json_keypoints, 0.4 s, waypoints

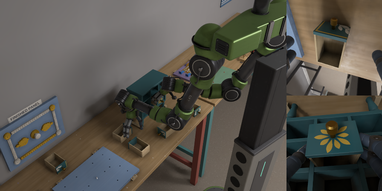R 536 124 183, 49 16 -85, -30 95 1, 65, tips 0 -41 145, 12 41 147, -12 41 147. L 450 368 101, -32 18 -93, 23 -94 -26, 120, tips 0 69 146, 12 -68 147, -12 -68 147. Base. Camera -674 1073 1375, 65 -45 -61, -58 -81 -2
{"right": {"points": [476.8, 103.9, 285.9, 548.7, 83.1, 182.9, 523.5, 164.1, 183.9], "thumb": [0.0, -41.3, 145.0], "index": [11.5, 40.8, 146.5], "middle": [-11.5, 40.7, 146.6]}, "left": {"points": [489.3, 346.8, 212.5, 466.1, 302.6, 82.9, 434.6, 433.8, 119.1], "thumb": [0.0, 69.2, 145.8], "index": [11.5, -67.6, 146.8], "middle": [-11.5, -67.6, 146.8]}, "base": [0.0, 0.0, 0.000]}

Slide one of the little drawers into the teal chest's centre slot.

{"right": {"points": [472.8, 103.7, 286.4, 546.0, 79.0, 183.5, 518.3, 167.8, 184.5], "thumb": [0.0, -45.8, 145.1], "index": [11.5, 45.3, 146.6], "middle": [-11.5, 45.2, 147.1]}, "left": {"points": [447.5, 358.0, 157.2, 431.5, 333.7, 30.1, 408.6, 429.5, 55.4], "thumb": [0.0, 49.3, 145.9], "index": [11.5, -46.6, 146.8], "middle": [-11.5, -46.6, 146.8]}}
